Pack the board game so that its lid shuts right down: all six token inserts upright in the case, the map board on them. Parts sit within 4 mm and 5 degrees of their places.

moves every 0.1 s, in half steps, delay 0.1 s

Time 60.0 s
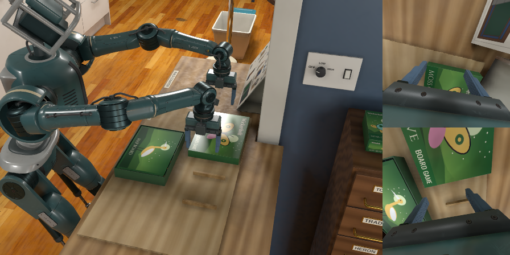C536 R510738537500600500597500475090e447675496 L529737609500600500597500475090e459680637

R499506504502500502500 L501506496
R498512508504500503500 L501512494
R500524508 L501524494
R501532504502500500500 L500532498500502500500
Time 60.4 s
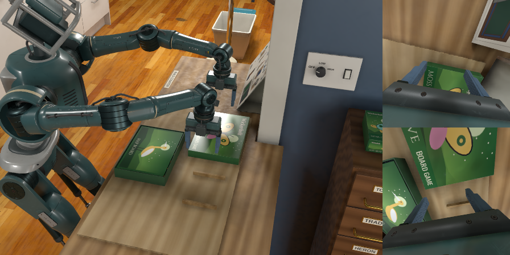C536 R510739538499600501597502475090e447676497 L529739608500600500597500475090e459681637

R500540502 L500538498
R500540500 L500540500
R500536500 L500536500
R500532500 L500532500
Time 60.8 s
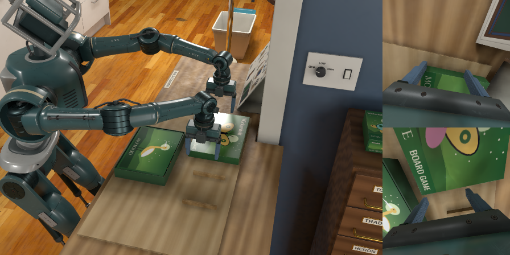C536 R510747538498600502597502475090e448680497 L529747608500600500597500474090e460684637

R500522502 L500522500
R502512502 L498512498
R502504509 L498506491
R504502513 L496502487
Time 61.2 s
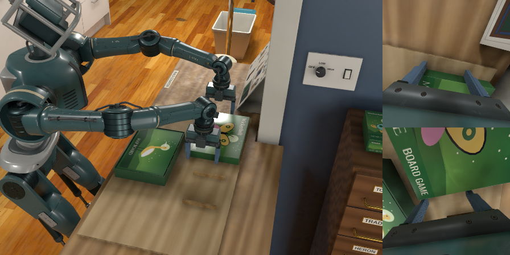C536 R510752539498600502597502475090e448683497 L529751608500600500597500474090e460687637

R504500513 L496500487
R504500511 L496500487
R502498513
R501498515 L497500485
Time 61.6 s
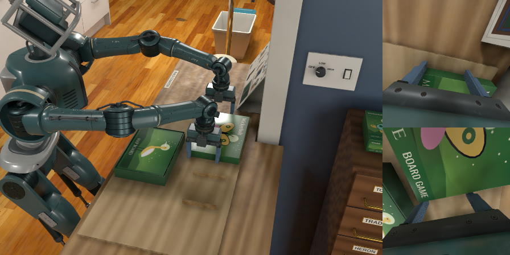C536 R511752540498600501597502475090e449683499 L529751607500600500597500475090e460687636

hold
hold
R501490515 L497490485
R501478515 L495478483498502502500
R499460514502498498500 L495462483
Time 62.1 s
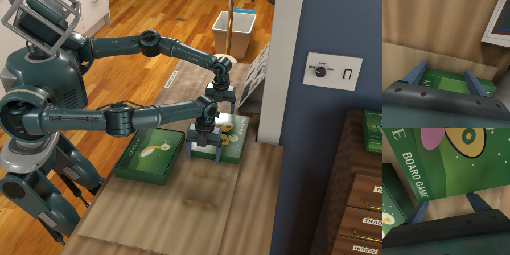C536 R511752540498600500597502475090e449683500 L529751607500600501597500475090e460686636

R499450514 L495452483
R499446514 L495446483
R497446514 L491450482
R482458507 L477460475
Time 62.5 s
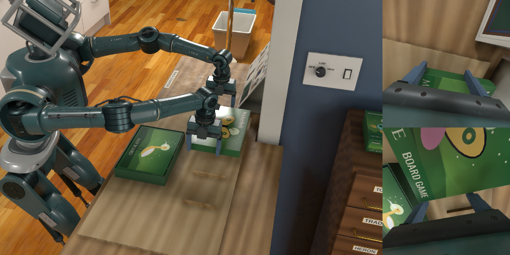C536 R511743540498600500597502475090e448679499 L529742607500600501597500474090e459682636

R464474499 L460474465
R441486488 L438486455
R424492481e464470427 L421494447
R413496476e455472421 L410496443
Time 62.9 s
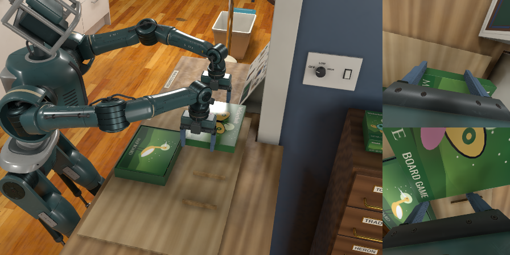C536 R504737537498600500597502475090e445674491 L522736603500600501597500474090e457676642

R407496473504498501500e450478423 L404496440
R404498472 L400496437
R404498472 L400496437
R403498474 L400498437e485468503
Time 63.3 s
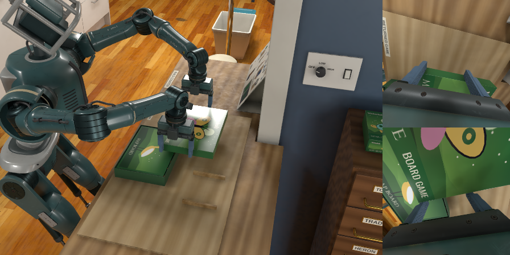C536 R482737527498600500597502474090e431669470 L500736594500600502597501474091e453667651

R405498475 L400498437
R403500474 L401498435
R407500475e434504444 L403498435
R416500479e438506453 L412500439
